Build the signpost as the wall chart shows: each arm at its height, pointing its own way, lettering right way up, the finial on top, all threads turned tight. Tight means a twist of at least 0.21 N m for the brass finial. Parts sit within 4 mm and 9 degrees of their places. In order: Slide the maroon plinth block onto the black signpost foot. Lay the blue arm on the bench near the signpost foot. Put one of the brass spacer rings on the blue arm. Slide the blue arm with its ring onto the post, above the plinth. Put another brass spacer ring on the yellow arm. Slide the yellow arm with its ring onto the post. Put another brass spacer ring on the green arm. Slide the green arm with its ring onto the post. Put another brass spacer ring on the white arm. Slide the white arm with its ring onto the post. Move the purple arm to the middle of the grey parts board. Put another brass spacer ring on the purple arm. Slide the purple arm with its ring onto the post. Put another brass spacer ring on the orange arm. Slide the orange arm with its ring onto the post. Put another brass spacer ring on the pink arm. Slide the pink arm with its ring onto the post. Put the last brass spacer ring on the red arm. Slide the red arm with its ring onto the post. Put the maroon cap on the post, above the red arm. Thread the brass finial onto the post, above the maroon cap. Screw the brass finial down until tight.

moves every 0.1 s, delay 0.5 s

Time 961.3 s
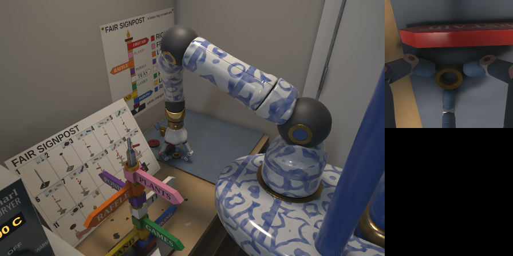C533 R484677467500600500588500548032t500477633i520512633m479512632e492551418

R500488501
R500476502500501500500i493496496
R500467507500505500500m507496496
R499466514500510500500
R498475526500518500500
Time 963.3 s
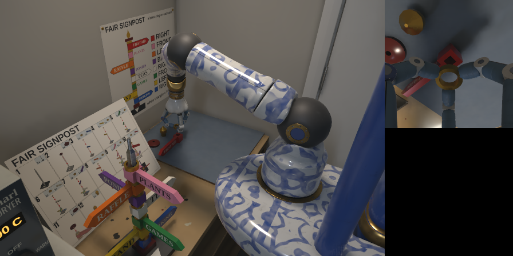C533 R484661495500600500598500480027t500479632i518511632m481511631e495557426

hold
hold
R500500500t500503498i496497498m504498498
Rt500499500i499500500m501500500
Ri501500500m499500500
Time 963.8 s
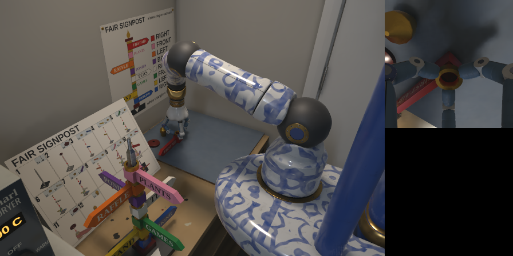C533 R484670495501600500598499480027t500479632i518511632m481511631e495563429

R500498500t500498500i501501500m499501500
R500490500t500498500i502501500m498501500
R501482500499502500500t500497500i502501500m498501500
R503479499495506501500t500493500i506504500m494504500
R506482498492510502500i506503500e507495507
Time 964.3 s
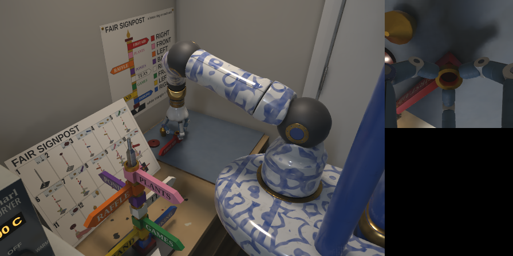C533 R484670495500600500598500480029t500478632i519511632m480511632e495563429

R509486498488515504500e512498513
R510490497487517505500
R509494497488515505500
R506496497491511504500
R503497499495506502500
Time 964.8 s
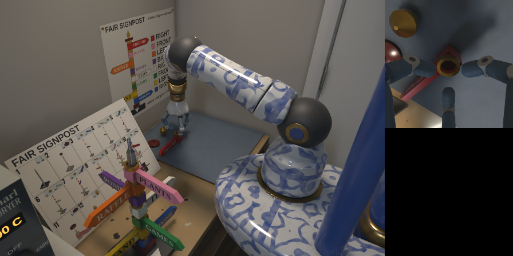C533 R485663495499600496597500475039t500472632i523514632m476514632e496559429

hold
hold
hold
Rt500494504i493496503m507496503
hold
